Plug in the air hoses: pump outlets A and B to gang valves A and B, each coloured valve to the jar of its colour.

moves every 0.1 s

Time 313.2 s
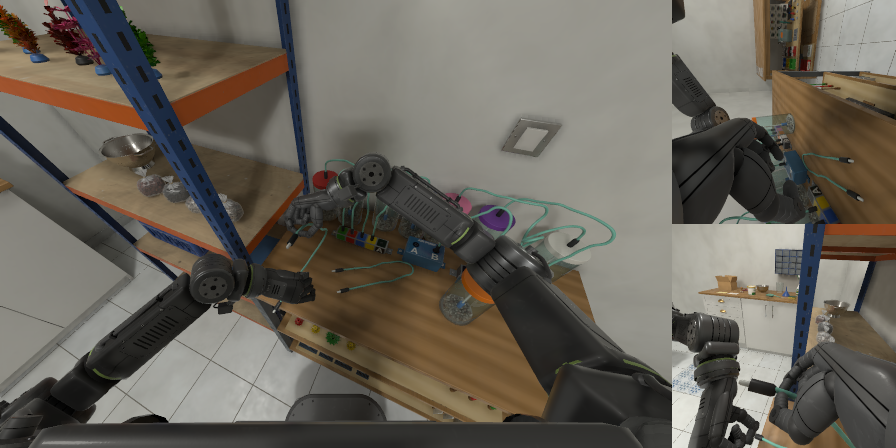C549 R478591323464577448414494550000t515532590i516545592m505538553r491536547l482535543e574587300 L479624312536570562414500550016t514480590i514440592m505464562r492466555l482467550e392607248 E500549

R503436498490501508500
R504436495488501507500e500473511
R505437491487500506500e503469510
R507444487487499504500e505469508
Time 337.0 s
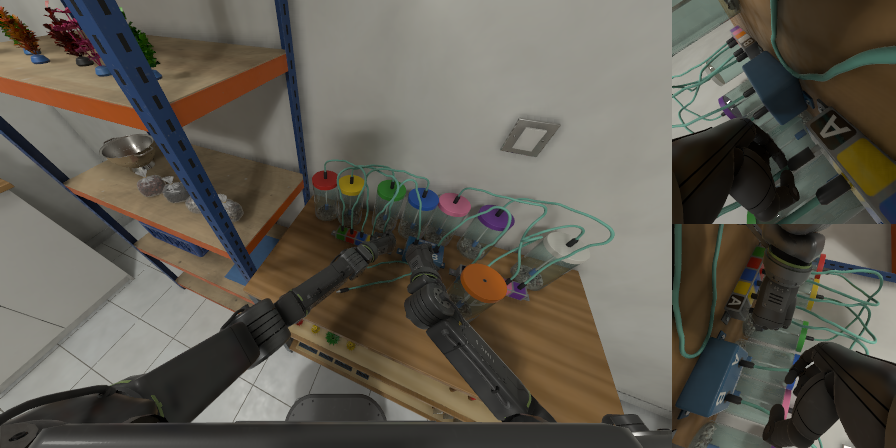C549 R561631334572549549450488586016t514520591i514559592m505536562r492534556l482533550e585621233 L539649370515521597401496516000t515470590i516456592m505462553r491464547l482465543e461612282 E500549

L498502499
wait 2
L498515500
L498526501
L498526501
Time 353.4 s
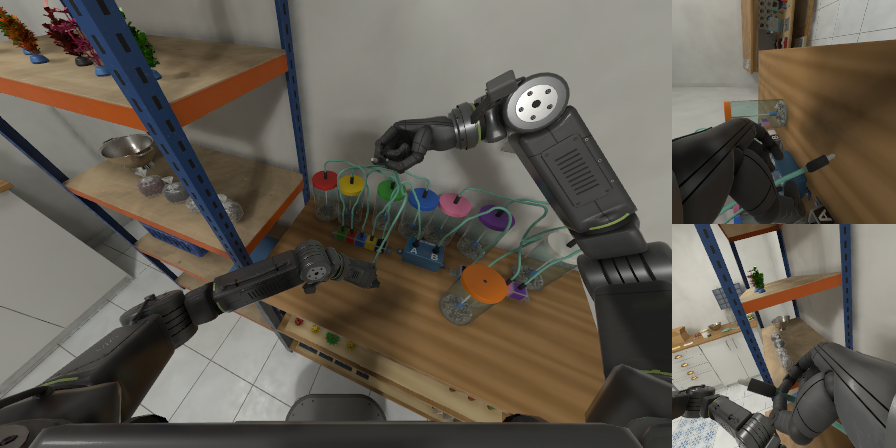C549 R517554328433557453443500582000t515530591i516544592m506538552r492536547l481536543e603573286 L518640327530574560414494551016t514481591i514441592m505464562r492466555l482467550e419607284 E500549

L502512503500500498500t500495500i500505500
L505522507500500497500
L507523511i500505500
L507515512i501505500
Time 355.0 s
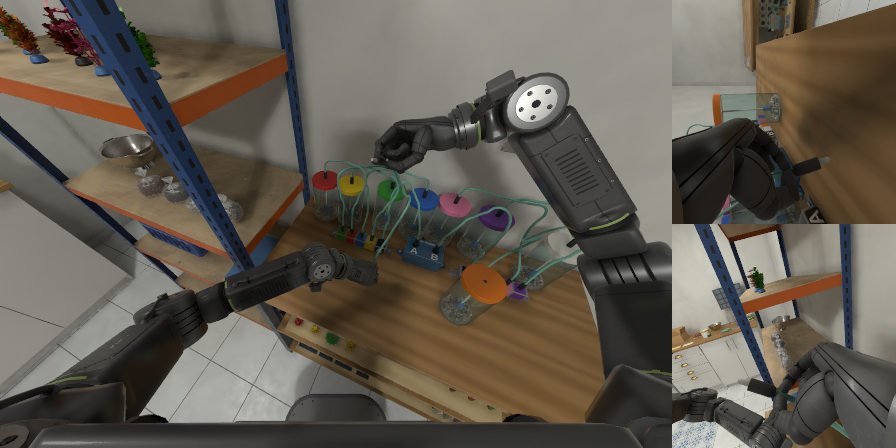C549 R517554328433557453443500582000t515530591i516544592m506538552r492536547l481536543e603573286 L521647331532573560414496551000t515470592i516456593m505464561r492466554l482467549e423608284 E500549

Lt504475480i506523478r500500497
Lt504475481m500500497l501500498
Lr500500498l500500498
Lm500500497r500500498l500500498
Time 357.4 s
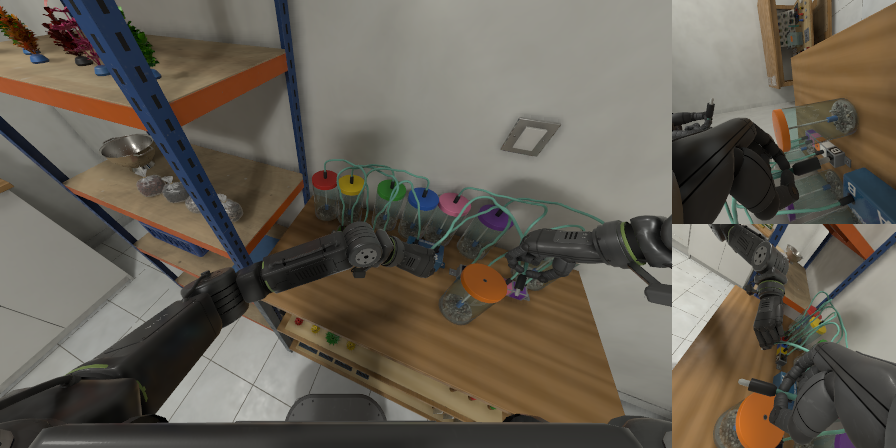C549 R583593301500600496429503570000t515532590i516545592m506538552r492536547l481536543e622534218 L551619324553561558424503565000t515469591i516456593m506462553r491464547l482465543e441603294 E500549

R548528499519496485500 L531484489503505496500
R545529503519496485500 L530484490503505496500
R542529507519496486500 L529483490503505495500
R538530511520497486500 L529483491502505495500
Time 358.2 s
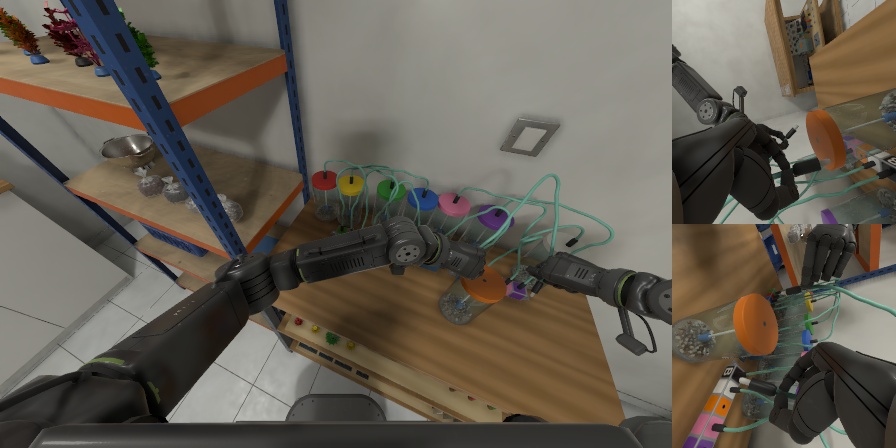C549 R613616310531584543424495565000t515532591i516545592m506538552r492536547l481536543e622539214 L573607317566552554434506575000t515469591i516456593m506462553r491464547l482465543e457596298 E500549

R517535528521500489500 L524485492502505496500e519476511
R513533529520500489500 L522486492502505496500e518477509
R508532530519501489500 L520488492502504496500e517478508
R504532532519501489500 L519490492502504497500e516478507
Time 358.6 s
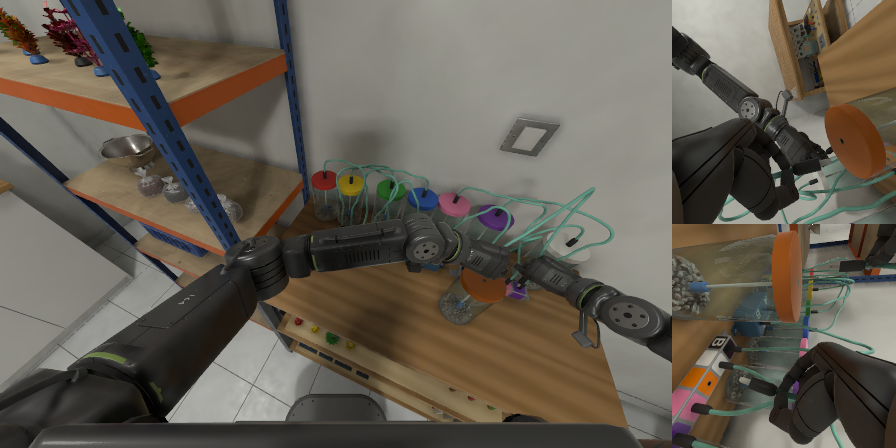C549 R619626319540570559423490564000t515532591i516545592m506538552r492536547l481536543e624556217 L580603315570548552438507578000t515469591i516456593m506462553r491464547l482465543e463588301 E500549

R501533533519501489500e507509561 L517493493502504497500e516480505
R499529530518501490500 L514497495e514484503
R498525524516501492500 L510501496501502498500e512490501
R498518517514501493500 L506504496
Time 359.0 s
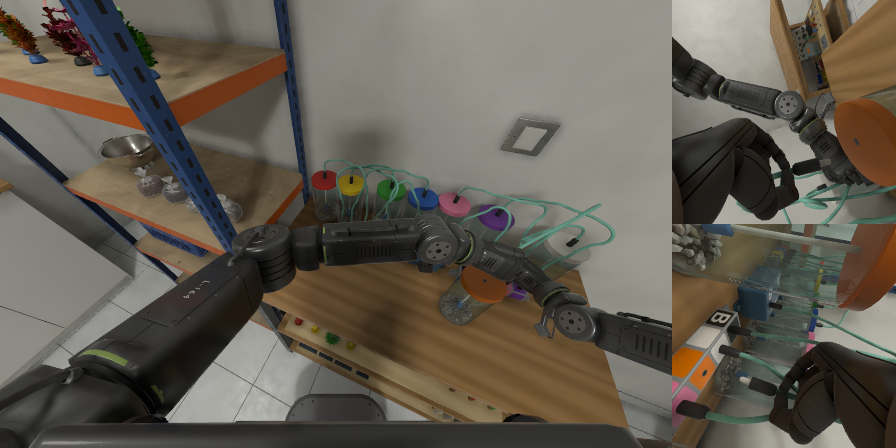C549 R620637331549549572423486562000t515532591i516545592m506538552r492536547l481536543e626558237 L587602313574545550441507580000t515469591i516456593m506462553r491464547l482465543e467582302 E500549

R498512510511501495500e494508539 L503505497
R498506504
Rt504526479i507474475 L499501497
R498500500501500499500t504522483i506476480r500501499l500500499
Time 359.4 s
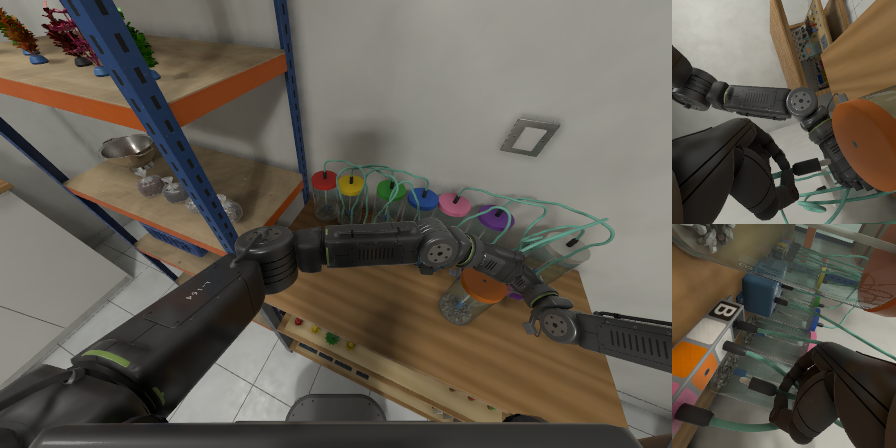C549 R620640333551541575423484562000t515532591i516545592m506538552r492536547l481536543e625560247 L587603313574545550441507580000t515469591i516456593m506462553r491464547l482465543e468582302 E500549

Rt503519487i505479484m500501499
Rt502514491i504483489
hold
R499498499m500500501
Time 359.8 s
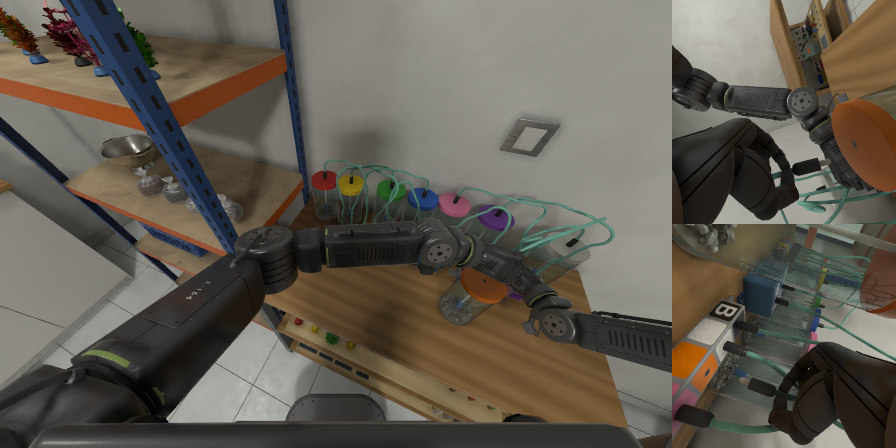C549 R620640333551541575423484561000t515530591i516544592m506539551r492537546l481536542e625560247 L587603313574545550441507580000t515469591i516456593m506462553r491464547l482465543e468583302 E500549

Rl501500501
Rr500500501
R499499499 L498499498
hold
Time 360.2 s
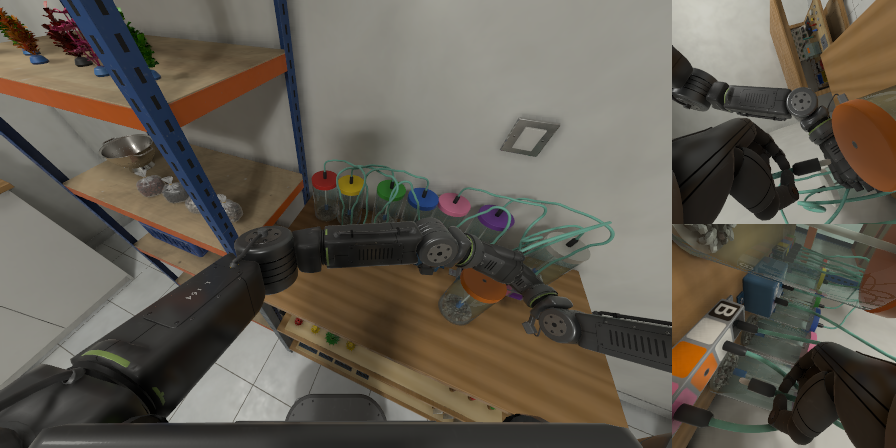C549 R620640333551541575423484561000t515530591i516544592m506538552r492537547l482536543e625560247 L587603313574545550441507580000t515469591i516456593m506462553r491464547l482465543e468583302 E500549

hold
hold
hold
hold
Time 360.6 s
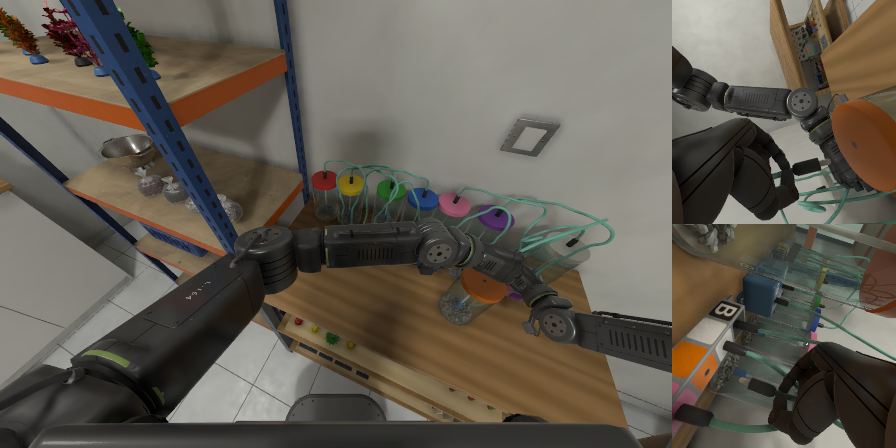C549 R620640333551541575423484561000t515530591i516544592m506538552r492537547l482536543e625560247 L587603313574545550441507580000t515469591i516456593m506462553r491464547l482465543e468583302 E500549

Rm500499500
R499500499499500500500 L499500498499500499500
R499502500497500499500 L499502498498500498500
R500507501495500498500 L499506498495500496500
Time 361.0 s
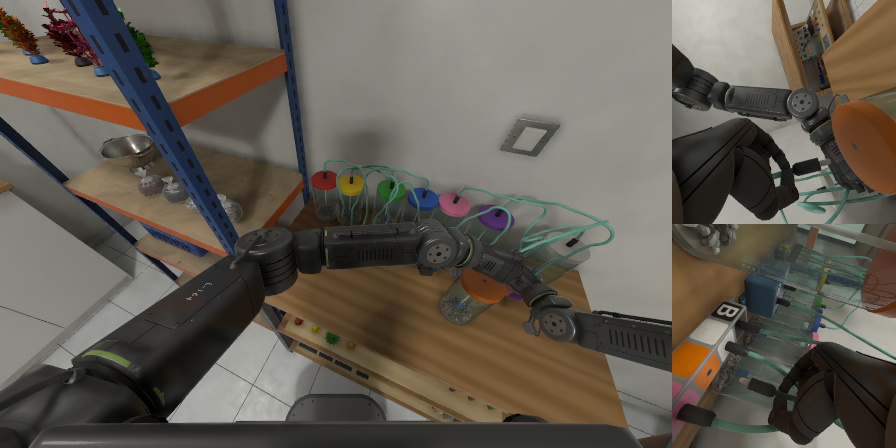C549 R620640333551542575423485562000t515530591i516544592m506538552r492537547l482536543e625560247 L587604312574545550441509580000t515469591i516456593m506462553r491464547l482465543e468583302 E500549

R500514501494500498500e498504507 L499512498493500494500
R500517501494500498500e497508510 L499516499493500494500e501521489
R499516500e497508509 L499516499495500495500e502516490
R499511500497501499500 L499512498497500497500e502510493
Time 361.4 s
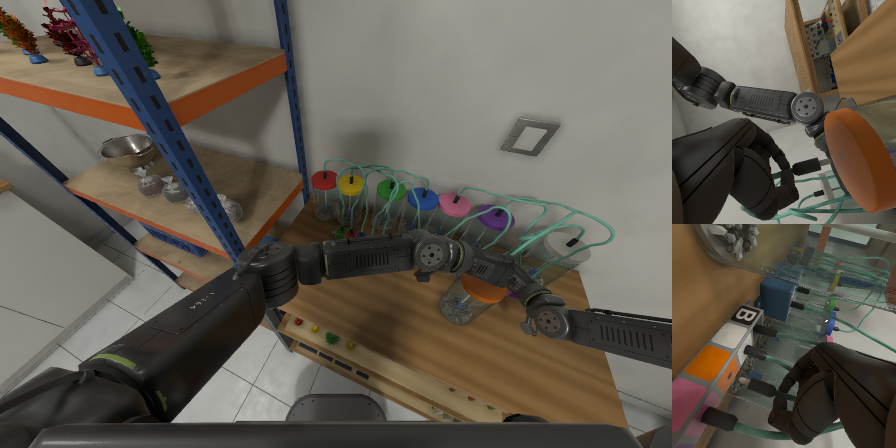C549 R620646334552546572422491562000t515530591i516544592m506538552r492537547l482536543e624562250 L588609312577544546442519579000t515469591i516456593m506462553r491464547l482465543e468589299 E500549

L499507498
hold
hold
hold
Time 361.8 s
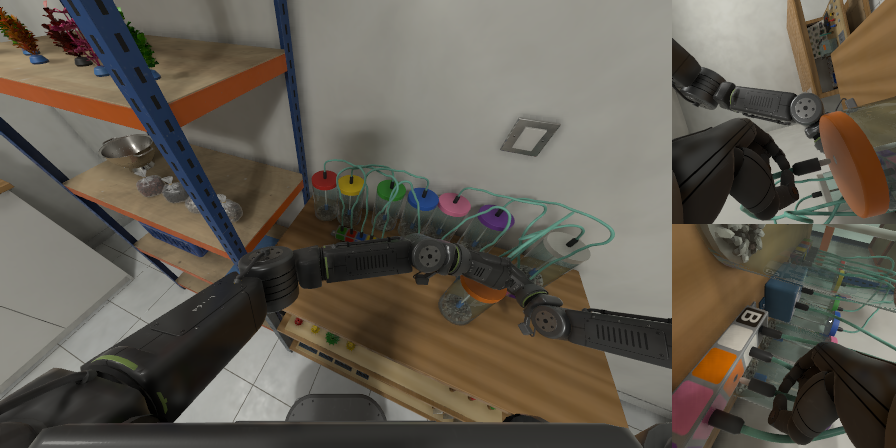C549 R620647334553546571423492563000t515530591i516544592m506538552r492537547l482536543e624563251 L588611312578544546442520579000t515469591i516456593m506462553r491464547l482465543e468591298 E500549

hold
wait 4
L499500498
R500501499 L499501499
R500503499 L499503499
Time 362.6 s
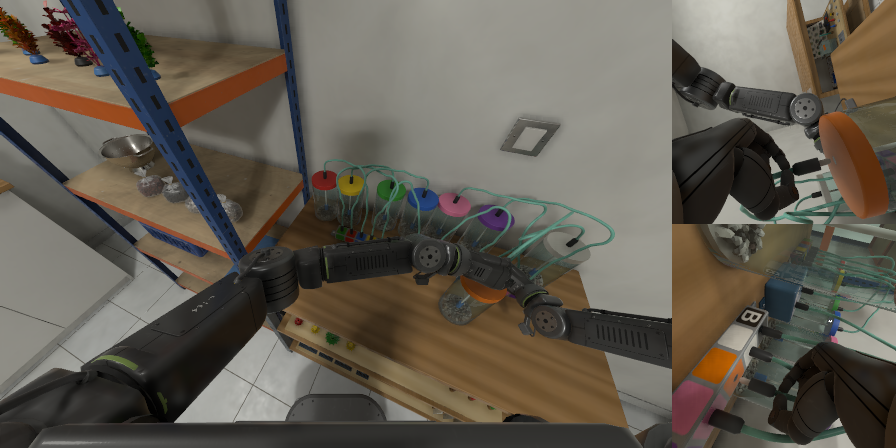C549 R621647334553546571423492563000t515530591i516544592m506538552r492537547l482536543e624563251 L588611312578544546442520579000t515469591i516456593m506462553r491464547l482465543e468591298 E500549

R499505499 L498505499
R498505499e498508504 L498506499
R498505499e499507501 L498505499
R499503499 L499504498
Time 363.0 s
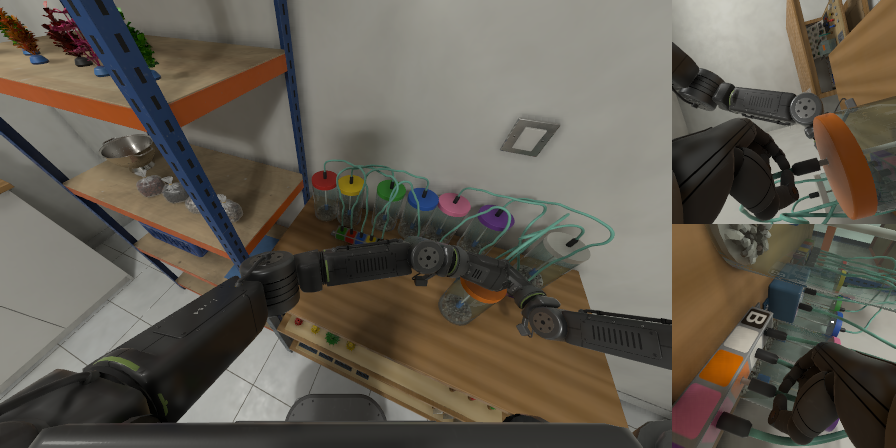C549 R621649334553546571423492563000t515530591i516544592m506538552r492537547l482536543e623565251 L588613312578543546442520579000t514469591i516456593m506462553r491464547l482465543e468593296 E500549

Rt502518488i504482486
Rt503521486i505480483
Rt503523483i506478480
Rt504525480i507476477 L499501500
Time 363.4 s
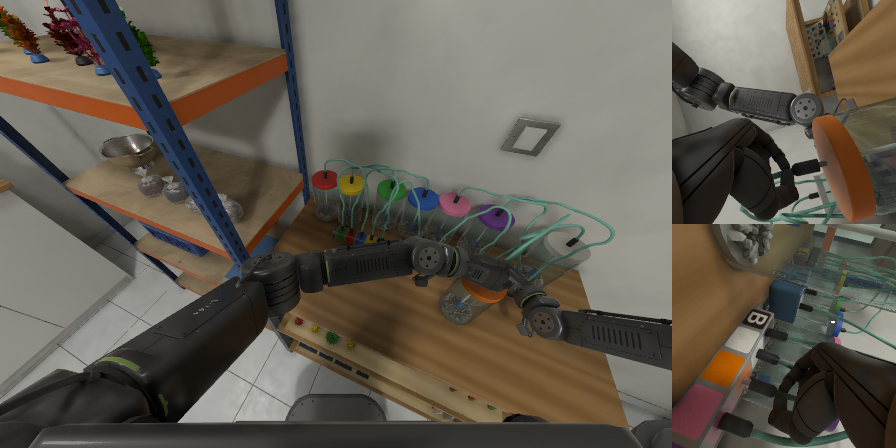C549 R621649334553546571423492563000t515530591i516544592m506538552r492537547l482536543e624565252 L588613312578543546442520579000t514469591i516456593m506462553r491464547l482465543e469593297 E500549

Rt504527477i507475474
Rt505528476i508474473
R499501499t505528477 L500501500
R499502498 Le503497500
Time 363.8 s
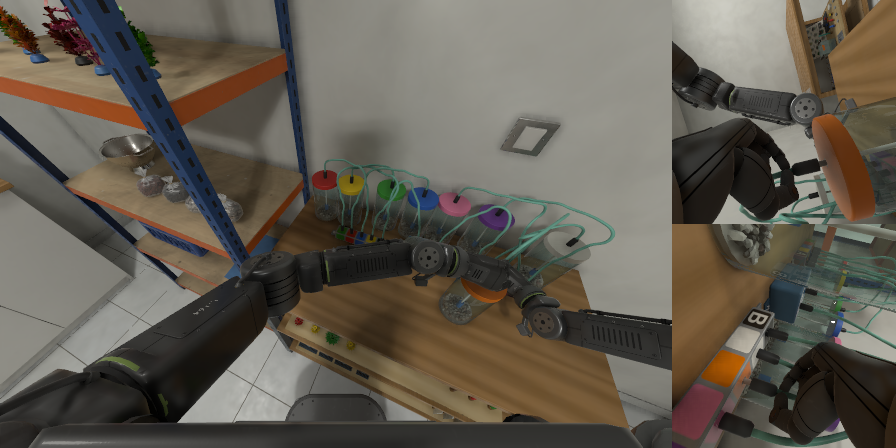C549 R621649334553546571423492563000t515532590i516545592m506538552r492537547l482536543e624565252 L588613313578543546442520579000t514469591i516456593m506462553r491464547l482465543e469593297 E500549

R500509499e497508505 L501509501
R501521500e494516511 L501520502e507508491
R501525500 L501524502
R501521499
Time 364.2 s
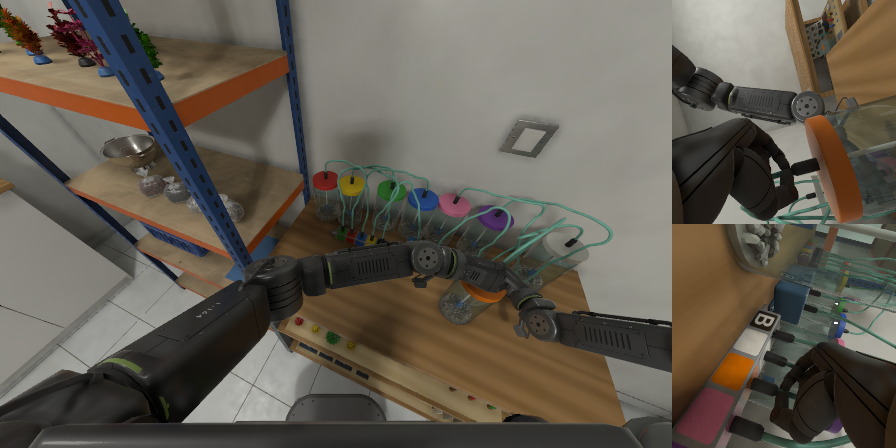C549 R622653335553545572423492563000t515533590i516546591m506538552r492537547l482536543e624568255 L589616314578542546442520579000t514469591i516456593m506462553r491464547l482465543e471595296 E500549

R500511500 L502510502
R499500500 L503500502
R499495500 L502494502
hold
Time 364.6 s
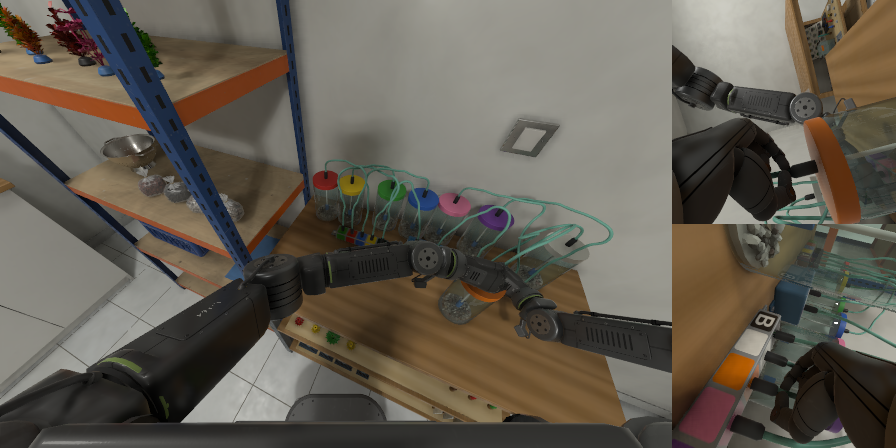C549 R621652334553547571423492563000t515533590i516547591m506538552r492537547l482536543e624567253 L588616313578544545442520579000t512468591i516456593m506462553r491464547l482465543e470593297 E500549

hold
hold
R498496499501500500500i508472474
hold
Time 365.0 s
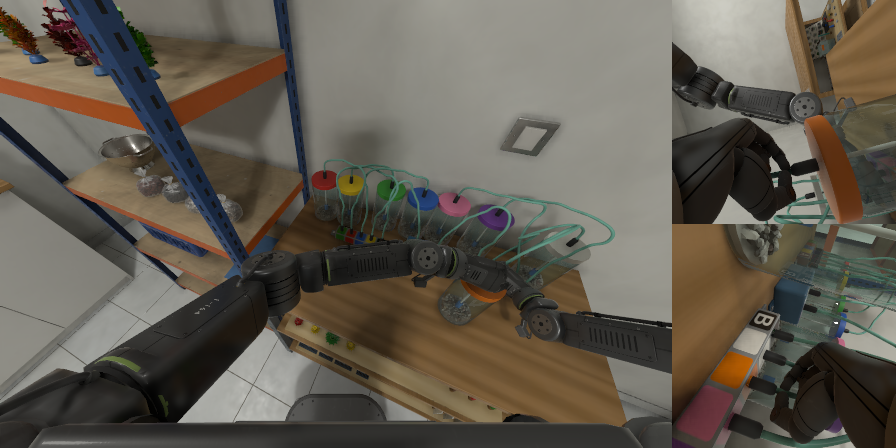C549 R621651333553547571423492563000t515533590i516546592m506538552r492537547l482536543e623566251 L588615313578544545442520579000t512468591i516456593m506462553r491464547l482465543e469592296 E500549

R498497499 L499497498
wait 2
R498498499t505525479i508472475m500500501r500499500 L498498498i505522479
R498499499t503517487i505480485m500500503r500499501l500500501 L498499499t504484489i503514487m500500502r500500501l500500501
R498500499t501501497i501498496m500499507r500498503l501498504 Lt503500497i500497496m500500505r500501503l500501502
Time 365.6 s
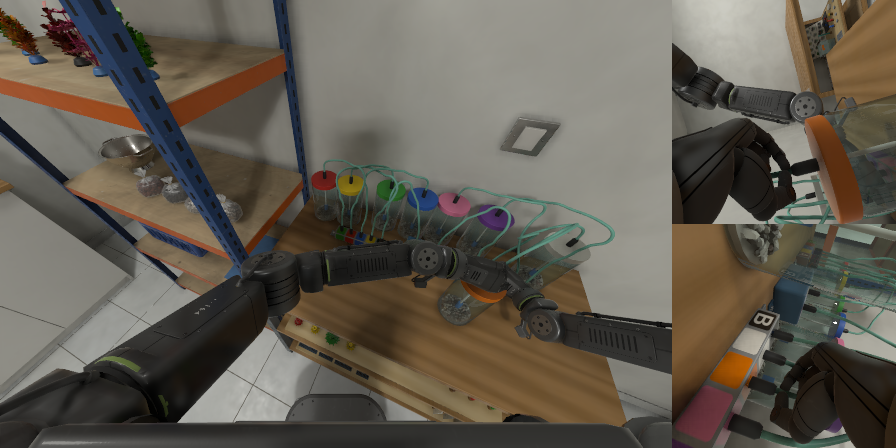C549 R620651333553546571423492563000t515533590i516546592m506537553r492536547l482536543e623567251 L588615313578544546442520579000t512468591i516456592m506462553r491464547l482465543e468593296 E500549

Rt499488500i498512500m500500507r500498505l501497505 Lt502511501i498486499m500501509r500502507l501502506
Rt499487501i498515500m500500506l501498505 L499499498t502513501i497484500m500501507r500501504l500501504
R498499498t499487501i498515500m500500504l500499504 L498500498t500513501i498487501r500500502
Rt500495500i499512500r500500502l500500503 L494500495t500505499i499495500r500500502l500500501
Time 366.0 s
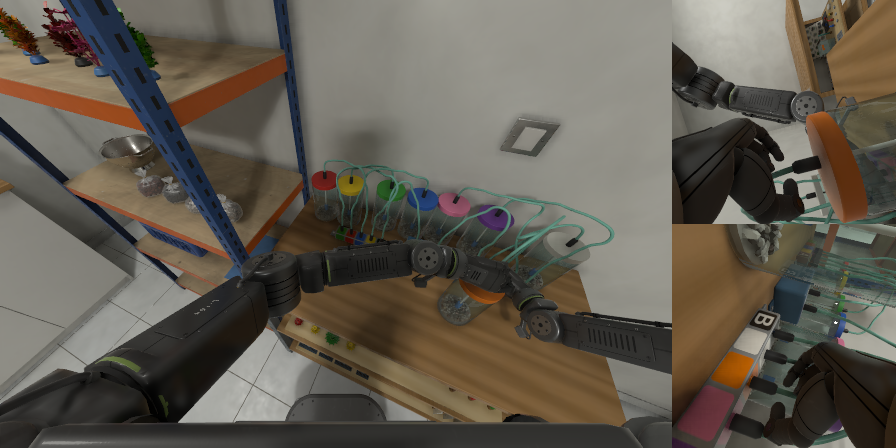C549 R621652333553546571423492563014t514520590i515556590m506537561r492534552l482533549e623567251 L588615313578543546442520579015t514480591i514441591m506464562r491466552l481467548e469593296 E500549

R497498498500499500500t500499500i499510501 L489499492t500500499i500499500
R496498496500496500500t500501500r500500502l500500502 L483498489i500501500l501500501
R495498492500493500500t500501500 L480497487t500499500r500500502l501500501
R495498487500490500500i499506501r500500501 L479496486
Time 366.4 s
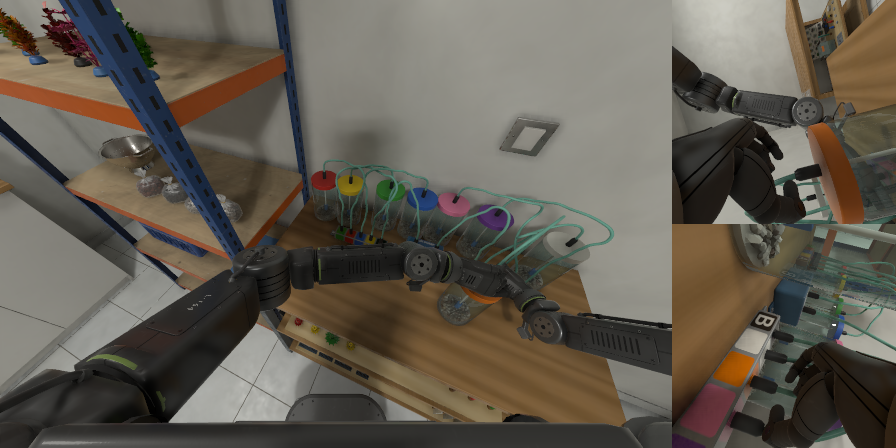C549 R620652333551546573421492561017t514519590i514561591m506537562r492534554l482533551e623566250 L584615310578543546442520579016t514481590i514440591m506464562r491466554l482467549e463591299 E500549

R496498483500487500500i499504501r500500501l500500499 L478495485l500500501e480488512
R499498480500485500500 L477494484e479494508
R503497478500484500500i500496500 L476493482e477503503
R506496476500482500500i501495500 L476492481
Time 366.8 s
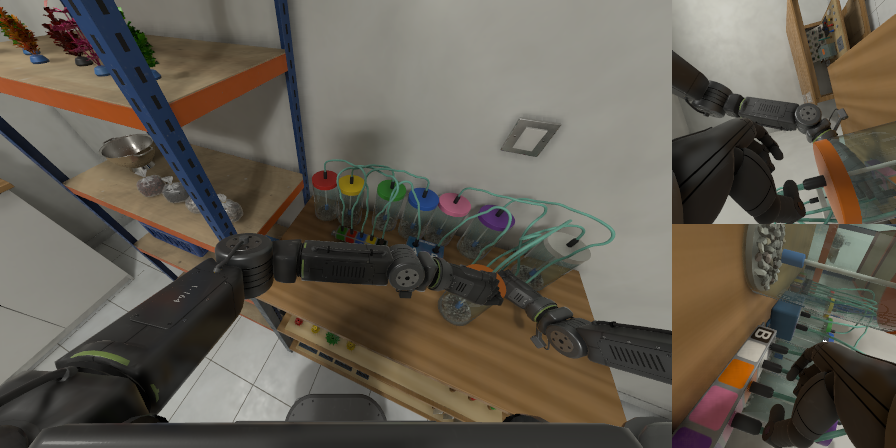C549 R620651327538546580412492546018t514519590i513564592m506537562r492534555l482533550e624565247 L577613305578543546442520579016t514480590i514441591m506464562r491466556l482467550e456588302 E500549

R507495473500482500500i501495500 L475491480
R509494470500483500500 L475490481
R510494468499486500500 L475490481
R510492466499491500500 L476490481
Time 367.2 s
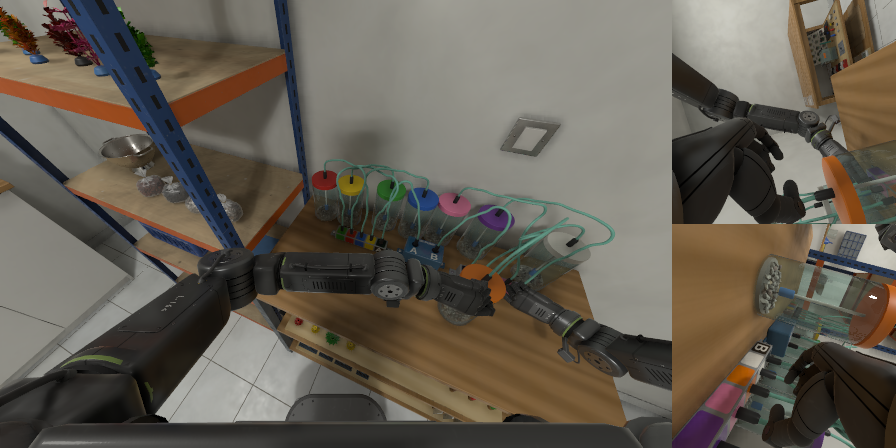C549 R623649318521546586404492528016t514519590i514559592m506537562r492534555l482533550e625562243 L568610299578544546442520579016t514480590i514441591m506464562r491466556l482467550e447596299 E500549

R510491464 L477490480
R510489461 L478489480
R509487459 L479489480
R509486458 L481491481
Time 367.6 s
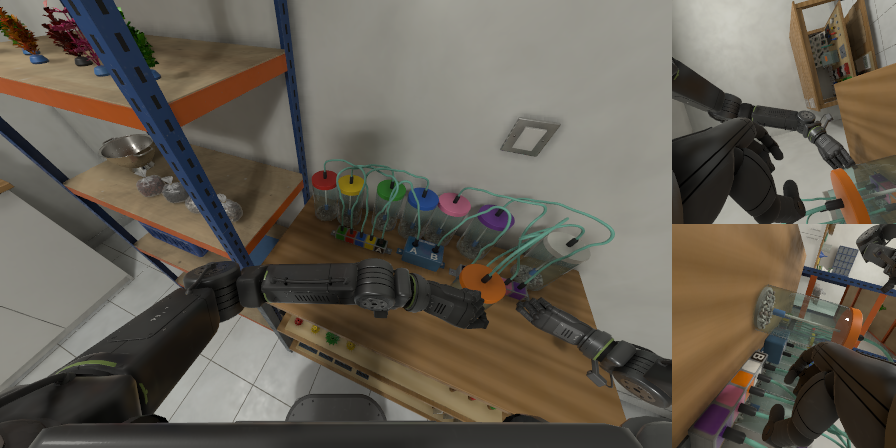C549 R626646305518547587403492524016t514519590i514559592m506537562r492534555l482533550e626558235 L561607293578544546442520579016t514480590i514441591m506464562r491466556l482467550e441601296 E500549

R507486458 L484492483
R505486459e500483479 L489494489
R503486460e498484481 L494497494
R501486462e498485484
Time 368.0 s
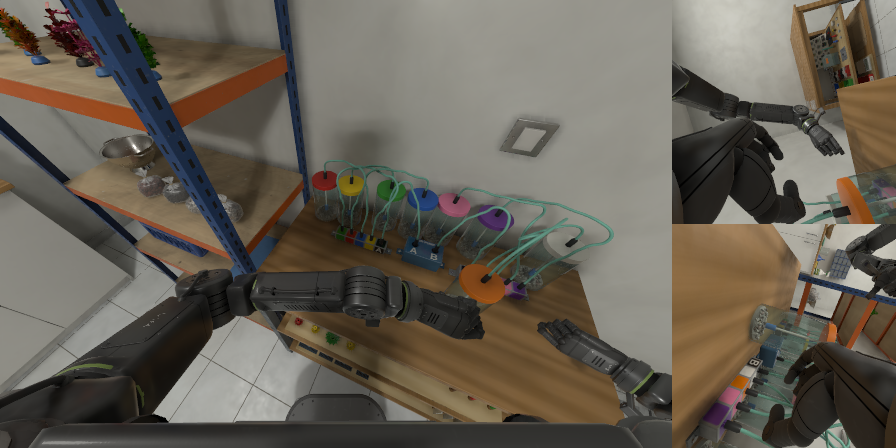C549 R628642291518547587403492525016t514519590i514559592m506537562r492534555l482533550e626553226 L557605289578544546442520579016t514480590i514441591m506464562r491466556l482467550e437603294 E500549

R500488467
R500491477
hold
hold
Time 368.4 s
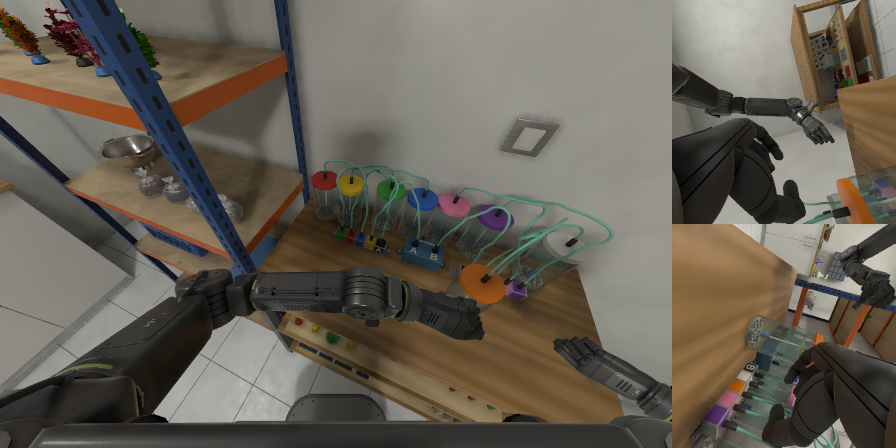C549 R629638282518547587403492524016t514519590i514559592m506537562r492534555l482533550e625548222 L557605289578544546442520579016t514480590i514441591m506464562r491466556l482467550e437603294 E500549

hold
hold
hold
hold
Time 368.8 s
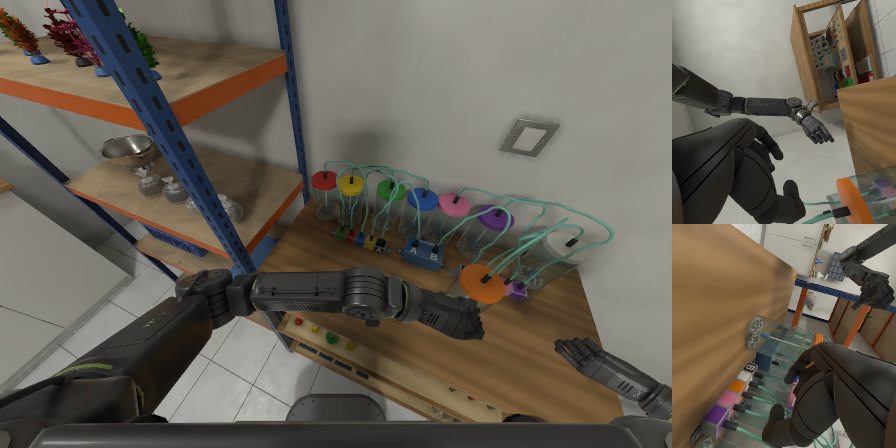C549 R629638282518547587403492524016t514519590i514559592m506537562r492534555l482533550e625548222 L557605289578544546442520579016t514480590i514441591m506464562r491466556l482467550e437603294 E500549

hold
hold
hold
hold
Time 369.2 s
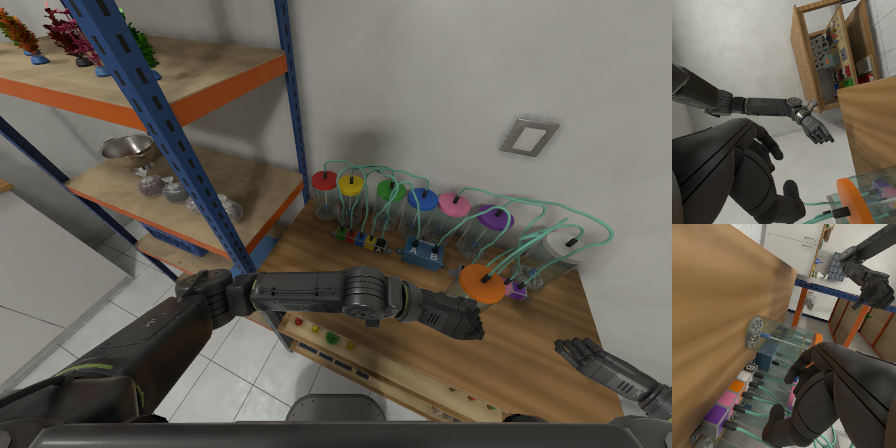C549 R629638282518547587403492524016t514519590i514559592m506537562r492534555l482533550e625548222 L557605289578544546442520579016t514480590i514441591m506464562r491466556l482467550e437603294 E500549

done
